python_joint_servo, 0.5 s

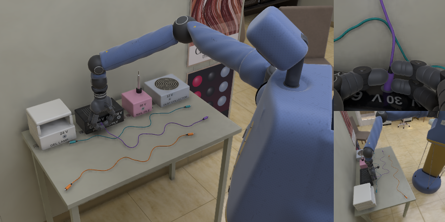R joints 93 40 -118 71 -66 11 64, 894 -433 36, -1 2 -100, 52 85 1, 3, tips 0 -13 158, 15 11 159, -15 13 160. Torso joints 733. Base. Camera 80 1024 1257, 26 -78 -56, -95 -32 2
arm.servo_j([1.618, 0.703, -2.051, 1.243, -1.151, 0.190, 1.120])
arm.gripper.move(0.003)
arm.move_thumb(0.000, -0.013, 0.158)
arm.move_index(0.015, 0.011, 0.159)
arm.move_middle(-0.015, 0.013, 0.160)
torso.move(0.733)
base.move(0.000, 0.000, 0.000)

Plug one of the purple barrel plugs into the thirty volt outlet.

arm.servo_j([1.617, 0.703, -2.051, 1.241, -1.151, 0.191, 1.119])
arm.gripper.move(0.017)
arm.move_thumb(0.000, -0.021, 0.160)
arm.move_index(0.015, 0.020, 0.160)
arm.move_middle(-0.015, 0.019, 0.160)
